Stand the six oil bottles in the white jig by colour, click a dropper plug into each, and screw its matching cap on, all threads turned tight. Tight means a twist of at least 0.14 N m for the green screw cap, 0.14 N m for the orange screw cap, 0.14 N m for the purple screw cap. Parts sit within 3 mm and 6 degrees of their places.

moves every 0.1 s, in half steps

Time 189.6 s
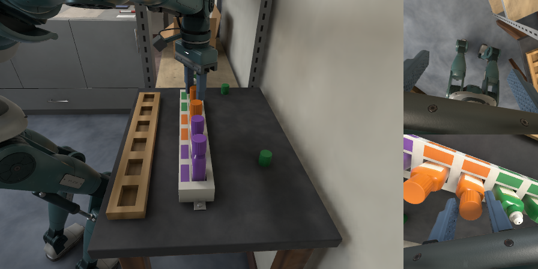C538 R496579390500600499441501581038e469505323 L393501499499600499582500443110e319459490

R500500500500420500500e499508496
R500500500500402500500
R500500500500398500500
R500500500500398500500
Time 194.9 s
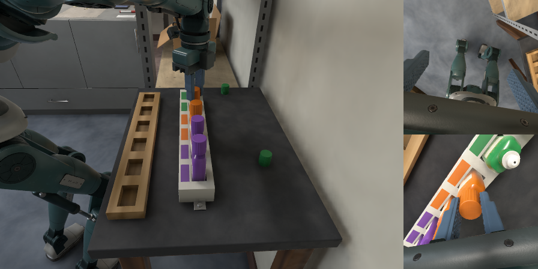C538 R496580390501600499567500575026e469505323 L393502499499600499582500443110e320459490

R498500500500606502500
R500500500500608502500
R500500500500604502500
R498500500500580500500e500504498
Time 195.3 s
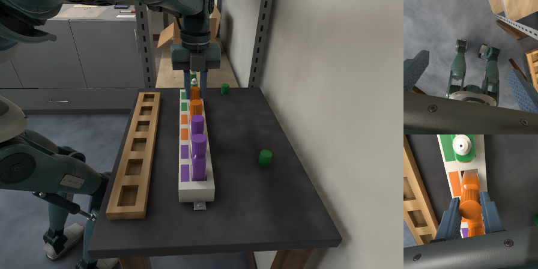C538 R496580390500600499600500508027e469504323 L393501499499600500582500443110e320459490

R498500500500556500500
R498500500500530500500
R498500498500512500500
hold
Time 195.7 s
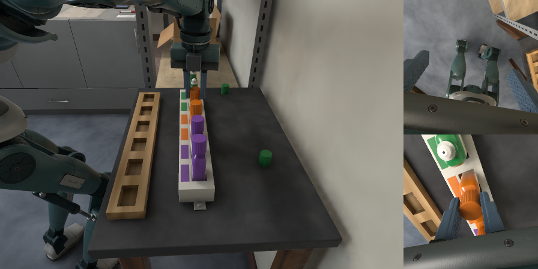C538 R496580390501600499600499490027e469505323 L393501499499600500582500443110e320459490

hold
R498500498500480500500
R498500498498462500523
R500500498498470500500
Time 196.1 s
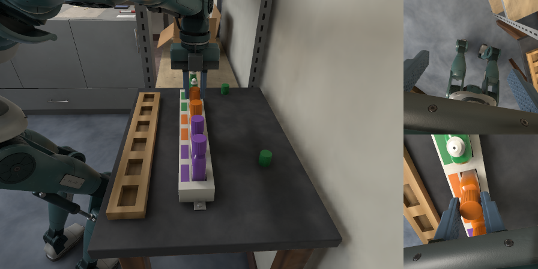C538 R496580390501600498600499507033e469505323 L393501499499600500582500443110e320459490

hold
R500500500500498500500
hold
R500500500
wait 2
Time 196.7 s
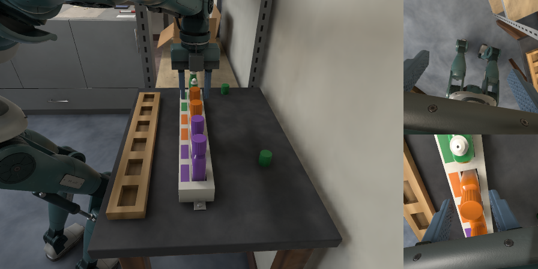C538 R496580390501600498600499509050e469505323 L393501499499600500582500443110e320459490

R500470500500496500500
R504440497500484500500
R520430485500448500500
R540440472500414502500
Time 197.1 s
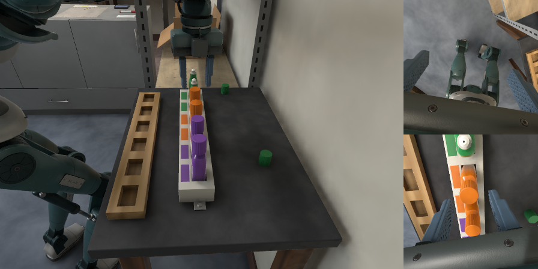C538 R497570388501600498596500527050e467503322 L393501499499600499582500443110e320459490

R559474459500400502500e490504489
R568508452500400500500e495510491
R569528449500402500500
R571534447500398500500
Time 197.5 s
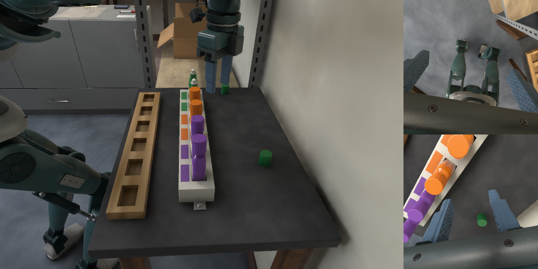C538 R511569378499600499553501585050e466504320 L393501499499600500582500443110e319459490

R571538447500396498500
R571538447500396498500
R569538449500396500500
R569542449500394500500
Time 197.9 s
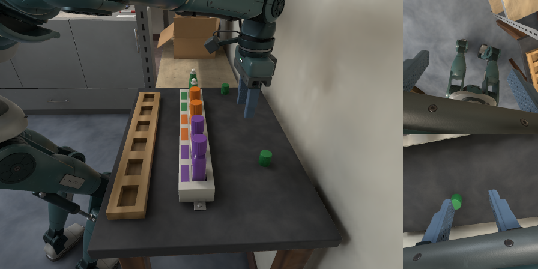C538 R526577367499600499478501597050e469507323 L393501499499600499582500443110e319459490

R562554455500396498500
R553568460500394498500
R538570472500410500500
R520562485500440500500
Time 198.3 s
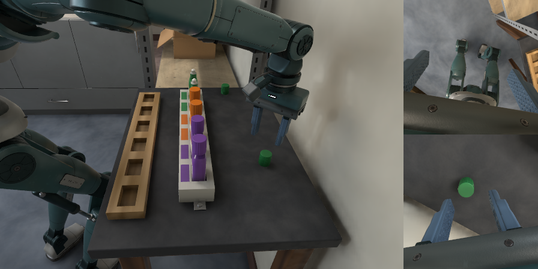C538 R538591358499600499417500556050e475512327 L393501499499600500582500443110e319459490

R507540495500468498500
R502516498
hold
R500500500
